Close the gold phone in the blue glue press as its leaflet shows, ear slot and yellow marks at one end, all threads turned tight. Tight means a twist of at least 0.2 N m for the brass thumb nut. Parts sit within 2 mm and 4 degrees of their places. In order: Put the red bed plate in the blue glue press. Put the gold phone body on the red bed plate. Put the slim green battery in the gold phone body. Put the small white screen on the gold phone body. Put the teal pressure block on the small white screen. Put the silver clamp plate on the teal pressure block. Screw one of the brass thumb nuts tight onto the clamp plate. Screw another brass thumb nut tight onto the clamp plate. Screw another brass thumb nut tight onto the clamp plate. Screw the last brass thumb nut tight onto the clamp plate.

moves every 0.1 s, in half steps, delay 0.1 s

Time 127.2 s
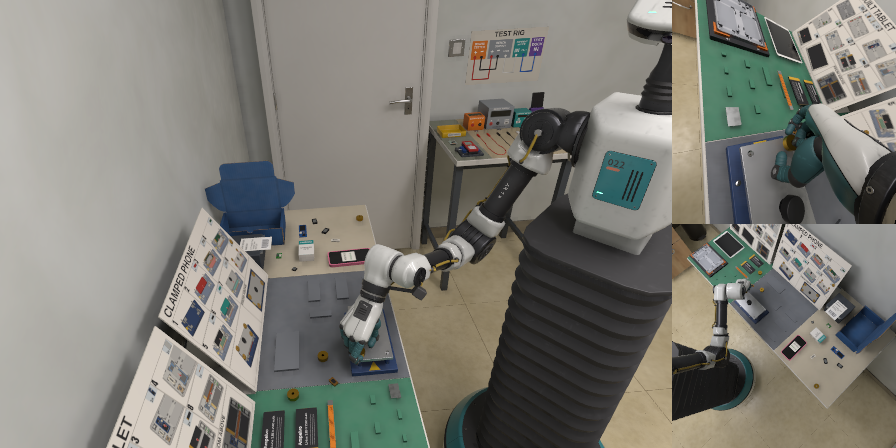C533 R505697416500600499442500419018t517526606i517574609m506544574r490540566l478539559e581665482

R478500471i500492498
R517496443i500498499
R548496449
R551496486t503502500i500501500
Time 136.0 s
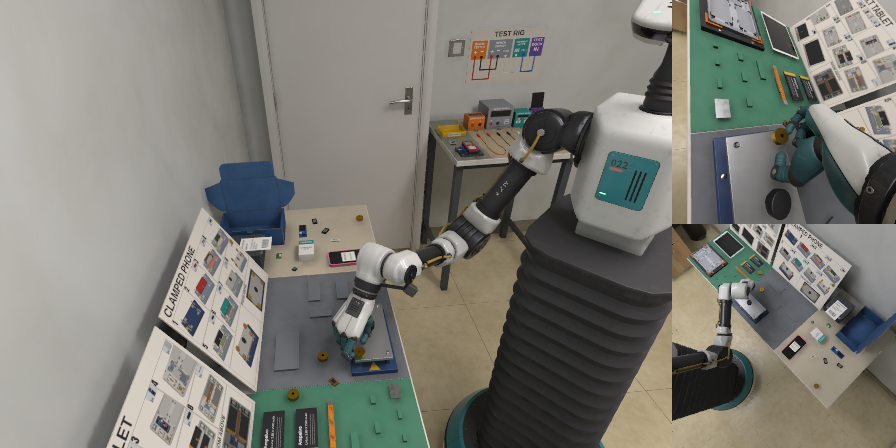C533 R499698419500600500442501419016t517525606i518569608m506544574r490540566l478539559e577663481

R548494449
R540492482
R506488513
R488494529
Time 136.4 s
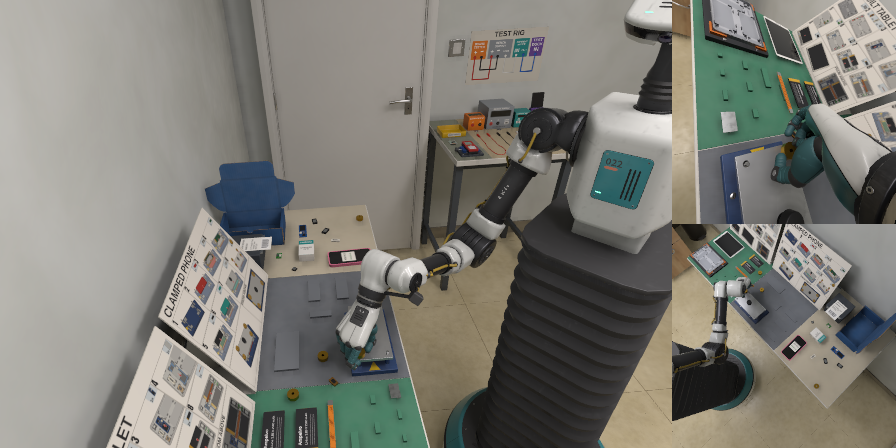C533 R504697413500600500441500419016t517525607i518568608m506544574r490540566l478539559e580665478

hold
hold
hold
Ri499500500
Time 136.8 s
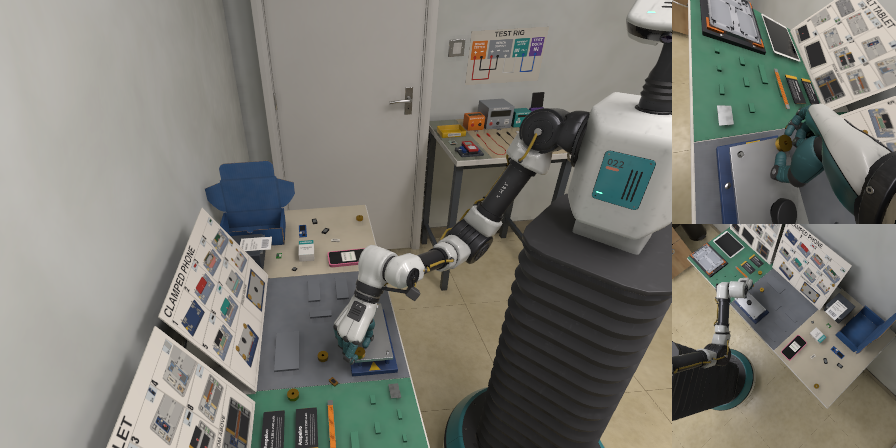C533 R502697416500600500441500419016t517525606i518569608m506544574r490540566l478539559e579664480

Ri499500499
hold
R500498500
Ri500499500
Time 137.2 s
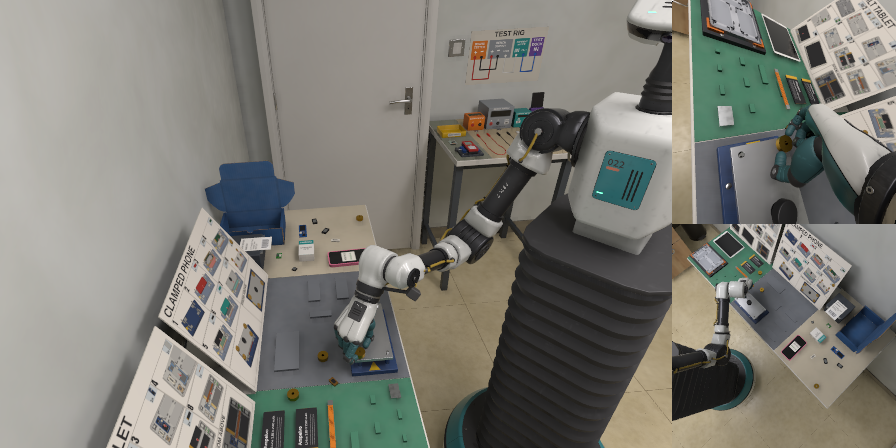C533 R502697415500600500441500419016t517526606i517569608m506544574r490540566l478539559e579664480

hold
hold
R503494500
Rt500506500i501494500
Rt500507500i500497500
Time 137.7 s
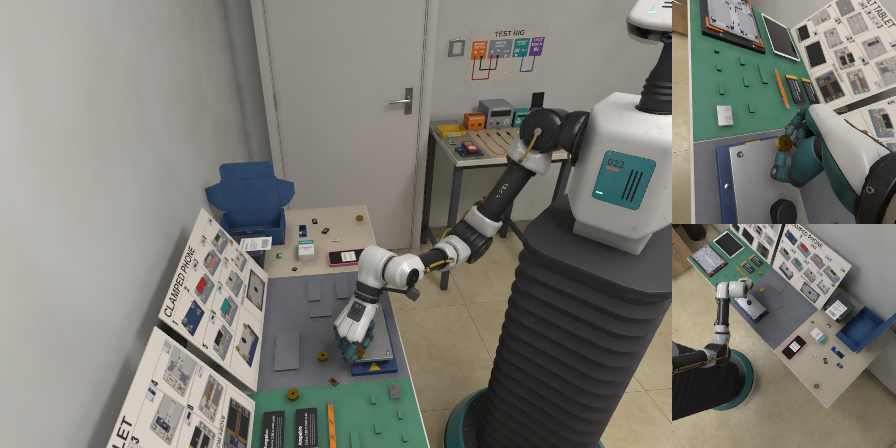C533 R502697416500600500441500419016t517526606i517569608m506544574r490540566l478539559e579664480

Rt500509497i501491496m500500498r500500498l501500499
Rt501516492i503483490m500500497r500500497l501500497
R503496500500504500500t503522488i505478486m500500497r500500497
R503496500500530500500m500500497r500500497l501500497
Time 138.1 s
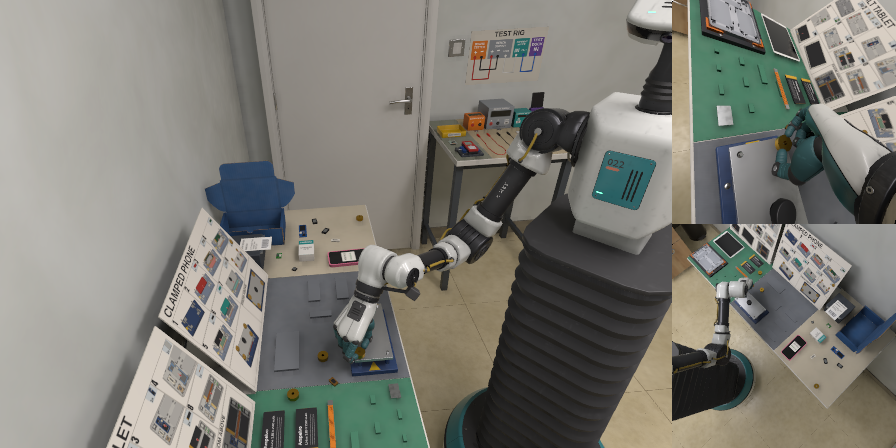C533 R502697416500600500441500419011t517530606i517567608m506544572r490540564l479539557e579664480

R504496499500558500500t503523487i505476486m500500497r500500497
R504496499501576502500m500500497r500500497l501501498
R504496499501580502500m500500497r500500497l500500498
R504496499501582502500
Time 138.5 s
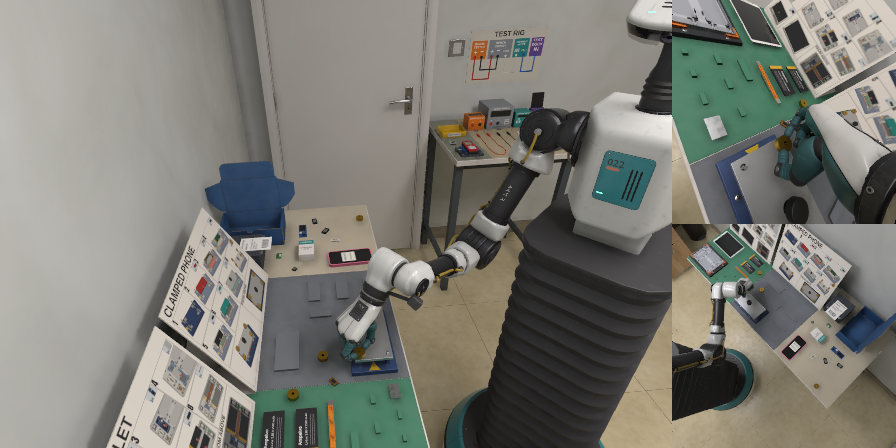C533 R502697415501600500416501446010t513530607i519566608m506544568r490540560l479540554e587667471

R504498499501582502500t509523486m500500497r500501497l500501498
R503498500501580502500
R503496500501578502500
R503496500500552500500t512524485m500501498r499501499l500501499
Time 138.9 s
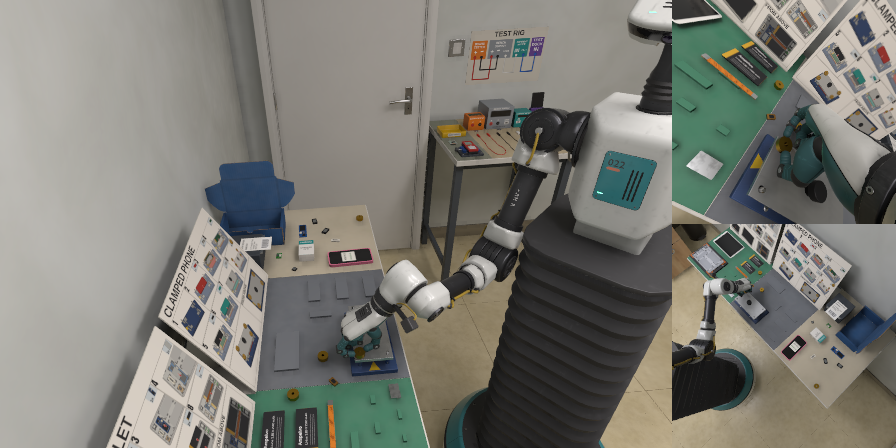C533 R502697415500600500400500496010t510530607i519566608m506544565r490541557l479541552e591666459

R503496500500526500500
hold
Rt515525485i503478486r500501499
hold
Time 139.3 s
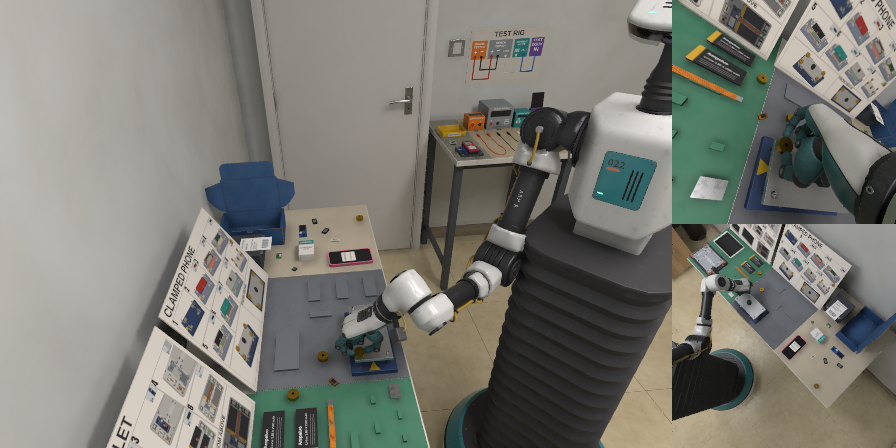C533 R502697415501600500401501513010t508530607i520565608m506545563r490542557l478541551e591665457

Rt509513494i501488494
Rt500500499i501500500r500499500
Rt500498500i501502500
Rt498495501i500504500
